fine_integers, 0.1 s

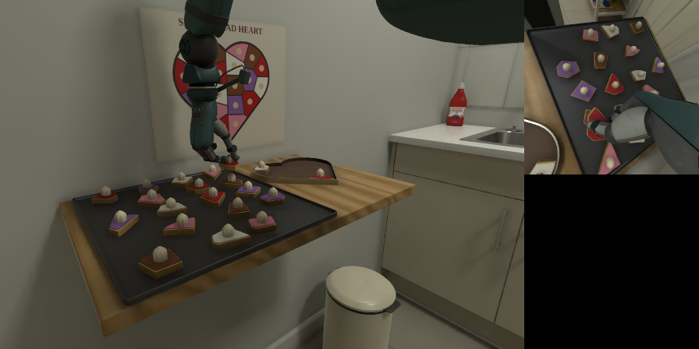R 562 2 67, 18 -57 -80, -24 76 -60, 0, tips 48 36 121, 20 45 119, 5 40 64. Base. Camera 26 406 234, 68 -68 -30, -71 -71 -1
56161,179,6720,-4370,28614,-9572,0,4752,3635,12124,2024,4494,11868,510,4003,6433,0,0,0

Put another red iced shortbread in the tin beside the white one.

55395,-4811,6699,-4188,28674,-9594,0,4474,3715,12128,2023,4455,11849,510,4011,6434,16,0,-3
